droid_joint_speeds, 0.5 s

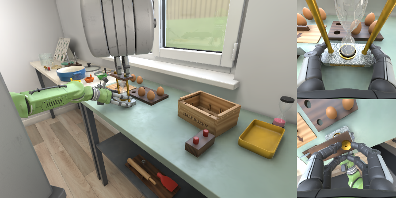R joints -26 -1 70 40 127 139 -62, 504 5 176, 0 0 -100, -83 -56 0, 20, tips 19 -18 146, 18 18 147, -18 7 143, -18 -7 143. L joints -9 -17 9 87 61 -30 37, 532 40 30, 77 -48 -42, -53 -85 0, 102, tips 18 63 149, 18 -55 151, -18 -73 146, -18 79 144. Torso joints 823. Base. Camera -190 -322 390, 87 25 -43, 26 -96 -4

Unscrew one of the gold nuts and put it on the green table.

[0.04, -0.19, 0.33, -0.23, 0.12, -0.16, -1.56, 0.96, 0.000, 0.002, -0.002, 0.001, -0.002, -0.001, 0.000, 0.000, 0.000, 0.000, 0.000, 0.000, 0.00, 0.00, 0.00, 0.00, 0.00, 0.00, 0.00, 0.31, 0.000, 0.000, 0.000, 0.000, 0.000, 0.000, 0.000, 0.000, 0.000, 0.000, 0.000, 0.000, 0.000, 0.000, 0.000, 0.000]
